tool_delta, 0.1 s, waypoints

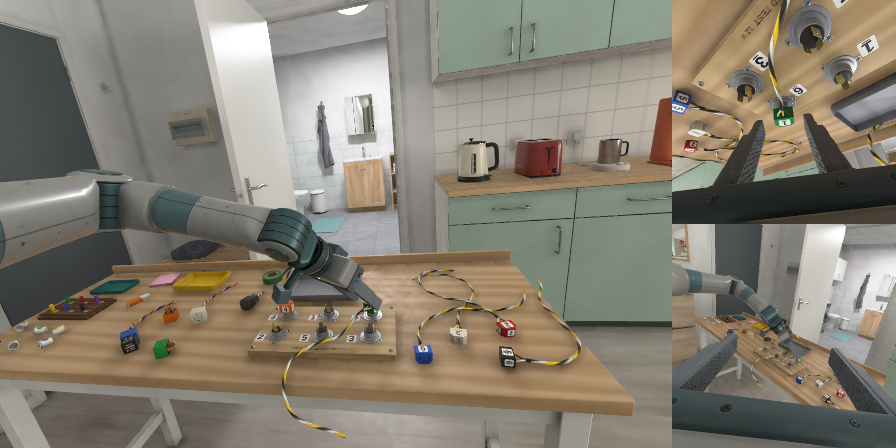R 223 68 58, -53 7 85, 85 0 53, 128. L 19 341 573, 46 77 45, -70 0 71, 54. Camera 1233, -3 28 96, 99 12 0

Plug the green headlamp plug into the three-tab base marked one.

R500499500500500500500 L504500535500500499500
